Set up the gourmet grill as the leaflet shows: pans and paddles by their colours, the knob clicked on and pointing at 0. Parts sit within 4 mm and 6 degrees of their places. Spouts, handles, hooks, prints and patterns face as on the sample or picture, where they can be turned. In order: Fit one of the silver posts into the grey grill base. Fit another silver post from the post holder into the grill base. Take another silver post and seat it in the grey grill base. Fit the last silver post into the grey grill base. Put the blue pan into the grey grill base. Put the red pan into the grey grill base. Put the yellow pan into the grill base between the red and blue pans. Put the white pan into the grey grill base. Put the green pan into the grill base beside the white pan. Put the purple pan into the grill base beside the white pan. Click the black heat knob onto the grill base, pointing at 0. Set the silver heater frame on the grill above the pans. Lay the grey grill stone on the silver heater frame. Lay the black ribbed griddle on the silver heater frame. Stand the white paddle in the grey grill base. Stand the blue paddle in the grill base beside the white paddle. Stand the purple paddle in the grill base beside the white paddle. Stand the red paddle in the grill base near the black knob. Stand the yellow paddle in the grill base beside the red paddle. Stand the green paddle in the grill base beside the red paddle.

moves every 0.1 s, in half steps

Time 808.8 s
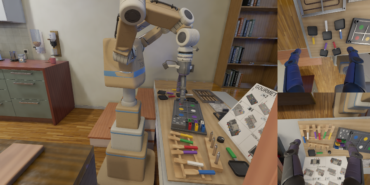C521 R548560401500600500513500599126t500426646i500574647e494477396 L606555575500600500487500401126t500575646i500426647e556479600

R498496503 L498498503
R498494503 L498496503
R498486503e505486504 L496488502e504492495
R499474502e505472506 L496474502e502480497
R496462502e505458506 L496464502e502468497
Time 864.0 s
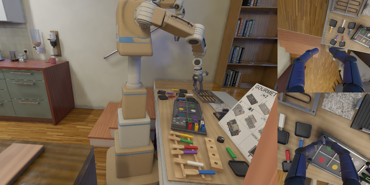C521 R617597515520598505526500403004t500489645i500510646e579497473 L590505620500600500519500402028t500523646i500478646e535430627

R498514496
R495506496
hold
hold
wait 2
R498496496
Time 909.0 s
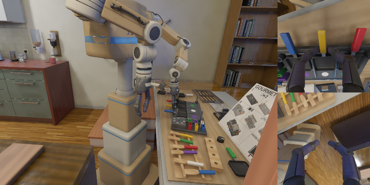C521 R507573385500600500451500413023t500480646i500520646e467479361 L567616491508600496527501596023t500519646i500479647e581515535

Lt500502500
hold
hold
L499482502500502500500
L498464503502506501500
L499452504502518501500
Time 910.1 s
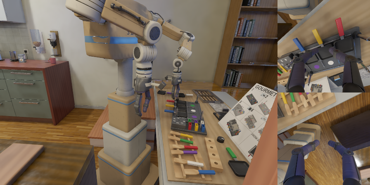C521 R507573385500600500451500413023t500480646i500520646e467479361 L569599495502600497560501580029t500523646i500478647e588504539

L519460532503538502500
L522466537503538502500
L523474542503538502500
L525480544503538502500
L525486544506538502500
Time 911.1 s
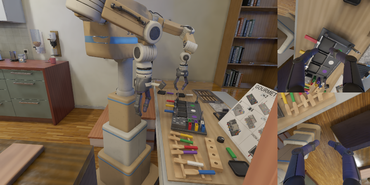C521 R507573385500600500451500413023t500480646i500520646e467479361 L583591516498600503598501522029t500523646i500478647e592492557

L526498545506538499500
L526498545506538499500e501482518
L525498544503538500500
L526496545503538500500
L526496545504538498500
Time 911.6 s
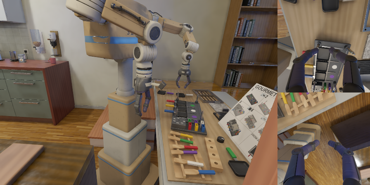C521 R507573385500600500451500413023t500480646i500520646e467479361 L590591528500600507599501488029t500523646i500478647e591488565

L526498545507538498500
L525498546506538499500
L525498544504538498500
L526496545502540497500
L526496545504540495500
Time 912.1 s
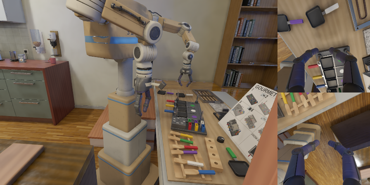C521 R507573385500600500451500413023t500480646i500520646e467479361 L598591540505599510589500454029t500523646i500478647e590486572

L525498546505538496500
L524498545504538498500
L525498544502538497500
L526498545504538495500
L525502544504538495500
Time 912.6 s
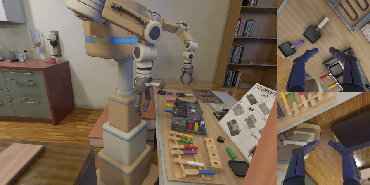C521 R507573385500600500451500413023t500480646i500520646e467479361 L605592552511599511568500427029t500523646i500478647e586484581

L525504544502540497500
L525510544502540497500
L522514541501538496500
L520522540502538494500
L518528536502538494500e485520516
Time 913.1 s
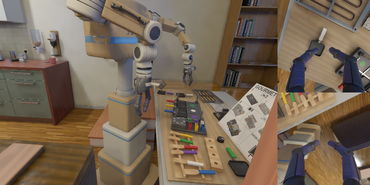C521 R507573385500600500451500413023t500480646i500520646e467479361 L612597563518598508538500408029t500523646i500478647e582484587

L514534528501538496500
L511540526501538496500
L510544517500540493500
L504546511499540494500e496530495
L501540506499534494500e498530493
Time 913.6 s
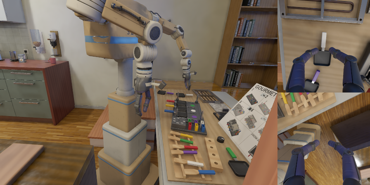C521 R508573385500600500451500413023t500480646i500520646e467479361 L615609567523597501504500400029t500523646i500478647e580490588

L498532503499526494500e499524492
L496516502500516497500
hold
hold
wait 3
L497496498
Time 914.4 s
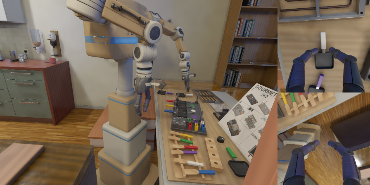C521 R508573385500600500451500413023t500480646i500520646e467479361 L615612568524597499495500400029t500523646i500478647e580493587

hold
hold
hold
L497510498
L497526498
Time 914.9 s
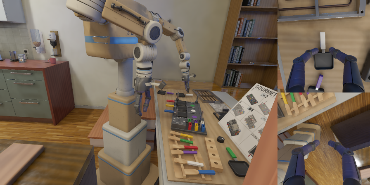C521 R507573385500600500451500413023t500480646i500520646e467479361 L615614567524597499495500400029t500523646i500478647e580494587

L497538500
L497542500
L496532499
L496520499t500494500i500506500
L497508500t500497499i500504499
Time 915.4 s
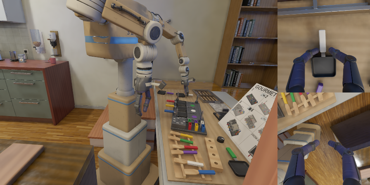C521 R508573385500600500451500413023t500480646i500520646e467479361 L615623567524597499495500400023t500520646i500480647e581502581

Lt500490497i500516495
Lt500495500i500505500
Lt500498501
Lt500495498i500509497
Lt500486493i500523488
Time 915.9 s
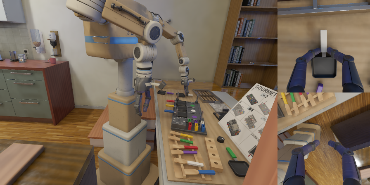C521 R507573385500600500451500413023t500480646i500520646e467479361 L615623567524597499495500400013t500516645i500486646e580502581

L497494500t500479489i500531481
L498480499
L498458499t500478489i500531482
L498426496500502500500i500531483
L498404489500504500500
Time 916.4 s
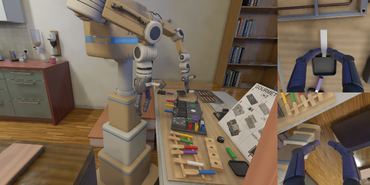C521 R508573385500600500451500413023t500480646i500520646e467479361 L615612567525597499494500400011t500515645i500487645e580496586

L496396469500506503500
L495404446500506503500
L497424420500506503500
L498448403500506503500
L497472390500506503500
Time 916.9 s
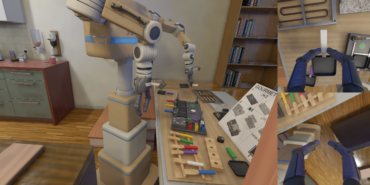C521 R508573385500600500451500413023t500480646i500520646e467479361 L615593548523597497489499401011t500515645i500487645e581486588

L497488388500506503500
L496494389502504504500e543512407
L494496388502506504500e539510399
L494496388500506503500e530512397
L494496388499506502500e521514396
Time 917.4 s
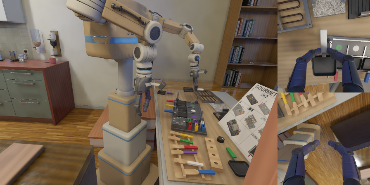C521 R508573385500600500451500413023t500480646i500520646e467479361 L614593519520598497484500401011t500515645i500487645e591489565

L497496388499506502500
L495498386500506503500
L496502389502506501500
L496510392500506500500
L496530399499506502500
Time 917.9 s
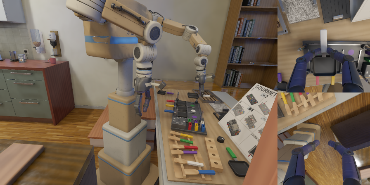C521 R507573385500600500451500413023t500480646i500520646e467479361 L614595489518598496478500402011t500515645i500487645e592493538

L495550414500506503500
L498562443
L497562470500504500500
L499548492
L500528500
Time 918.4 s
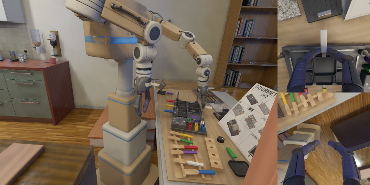C521 R507573385500600500451500413023t500480646i500520646e467479361 L614610478516599496475501403011t500515645i500487645e581504517

L499514504
hold
L499498504
hold
hold
L496496505
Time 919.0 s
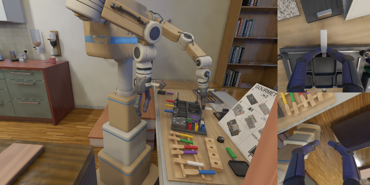C521 R507573385500600500451500413023t500480646i500520646e467479361 L614612478516599496475500403011t500515645i500487645e579507516

hold
hold
L495496506
L497496508
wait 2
L496496505
hold
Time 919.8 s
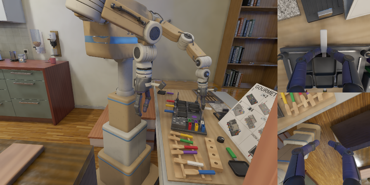C521 R507573385500600500451500413023t500480646i500520646e467479361 L614612478516599496475500403011t500515645i500487645e579506516

hold
L498500506
L498508506499500502500
L496516505
L495516504t500486494i500520491
L496510505t500498499i500504499
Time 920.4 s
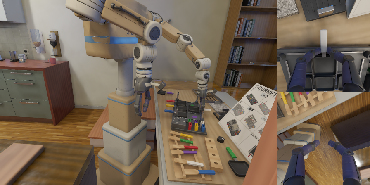C521 R507573385500600500451500413023t500480646i500520646e467479361 L614615478515599496475500403011t500515645i500487645e577509514

L496506505t500502500i500499500
Lt500504500i500497500
hold
Li500498500
Li500497500
L496494505t500501501i500496501
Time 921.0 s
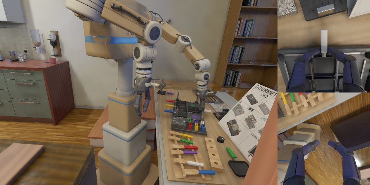C521 R507573385500600500451500413023t500480646i500520646e467479361 L614616478516599496475500403020t500519645i500483646e575511513

Lt500502501
Li500497501
hold
L496490505t500501500
L496478505
L496462505
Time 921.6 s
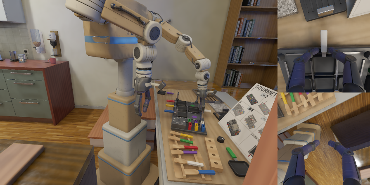C521 R507573385500600500451500413023t500480646i500520646e467479361 L614615478516599496475500403026t500522646i500479647e577509515

L497440508
L496432505
L498444503
L498464503
L498482503
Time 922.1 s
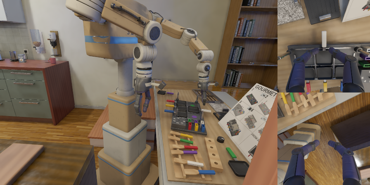C521 R507573385500600500451500413023t500480646i500520646e467479361 L614602479516599496475500403026t500522646i500479647e586499522

hold
hold
hold
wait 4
B500500498
B501500491
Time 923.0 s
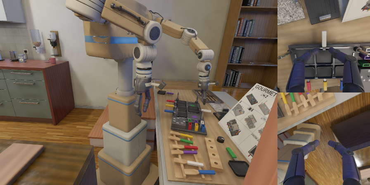C521 R507573385500600500451500413023t500480646i500520646e467479361 L614601478516599496475500403026t500522646i500479647e586499522

B503500481
L497498500 B505501469
L497498500 B507501458
B508501448
B509501439
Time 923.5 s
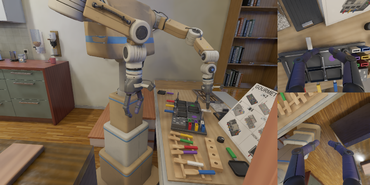C521 R496573381500600500440500420023t500480646i500520646e453479362 L614602460515599494463500407026t500522646i500479647e591499507

B510501432
B511500426
B512500423
B513501420
B513501418
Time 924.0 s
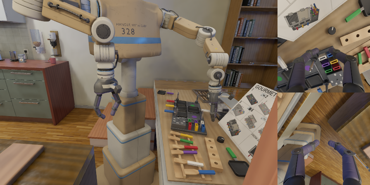C521 R470573377500600500421500439023t500480646i500520646e424479371 L605601422513599490439500421026t500522646i500479647e596499472

B512501422
B511501423
B511501427
B510501436
B509501443
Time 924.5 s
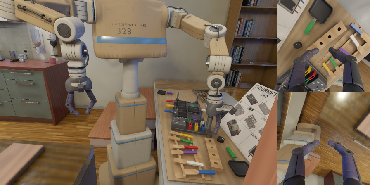C521 R445573380500600500407500462023t500480646i500520646e398479387 L587601387510599487420500440026t500522646i500479647e592499439

B507501454
B505500465
B504500475
B502500487
hold
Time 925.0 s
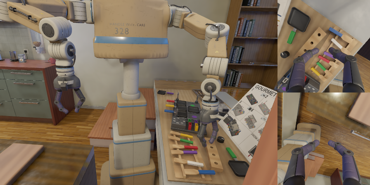C521 R434573384500600500404500473023t500480646i500520646e389479396 L576601374508599486414500449026t500522646i500479647e587499425

hold
L502496504500498500500t500501500i500499500 B500500500
L502488504502490501500
L500478503505478504500
L503470502506468505500
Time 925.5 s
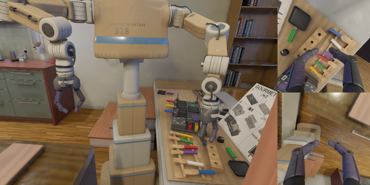C521 R434573384500600500404500473023t500480646i500520646e389479396 L576600374508599488418500443028t500523646i500478647e586498424

L508468503508464506500
L512468504508464506500
L514468505507462508500
L518470506507462508500
L524474508505460506500
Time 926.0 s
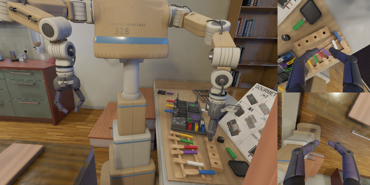C521 R434573384500600500404500473023t500480646i500520646e389479396 L579592374504600497441500419028t500523646i500478647e585495423

L526476509504462508500
L527480510506462509500
L530484510504462508500
L530486510503462510500
L532488511503462510500
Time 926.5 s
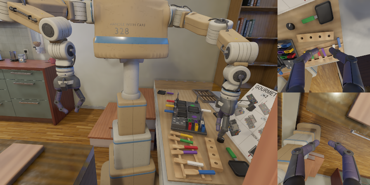C521 R434573384500600500404500473023t500480646i500520646e389479396 L586588375497600500473500404028t500523646i500478647e588494423

L532490511503462510500
L530494513501464508500
L532494514500464510500
L532496514500462510500
L530498513498462509500
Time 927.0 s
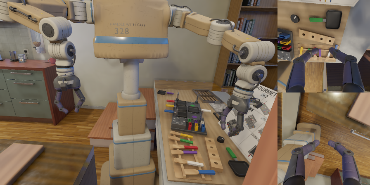C521 R434573384500600500404500473023t500480646i500520646e389479396 L595587376488599499507500400028t500523646i500478647e590495424

L529500514498462509500
L529500514498462509500
L529504514496462509500
L528508513496462509500
L528510513496462509500
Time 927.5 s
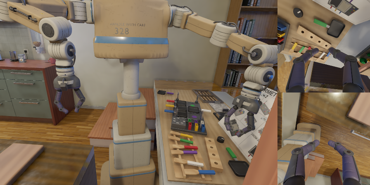C521 R434573384500600500404500473023t500480646i500520646e389479396 L603589378481598491541500409028t500523646i500478647e596497429

L523512512496462509500
L519516512494462508500
L519518512492460507500
L516520512492462507500
L514522511492464507500
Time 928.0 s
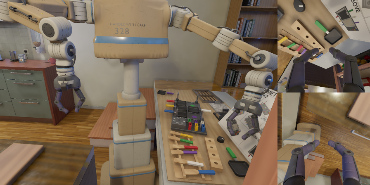C521 R434573384500600500404500473023t500480646i500520646e389479396 L609595379479596480570500429028t500523646i500478647e606503439

L511526508492462507500
L507524508491462506500
L504526508492462504500
L504528508492462504500
L502528504489462504500
